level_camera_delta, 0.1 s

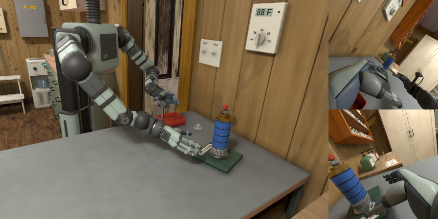R 121 381 675, 93 31 20, 21 0 -98, 81, tips 13 -10 103, 18 89 104, 3 90 105, -11 90 102. L 20 332 943, -19 3 -98, -98 1 19, 81, tips 13 10 103, 18 -89 104, 3 -89 105, -11 -90 102. Base. Camera 470, 2 37 93, 100 -4 0

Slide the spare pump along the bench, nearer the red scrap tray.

R524509505 L500500500 B500500500
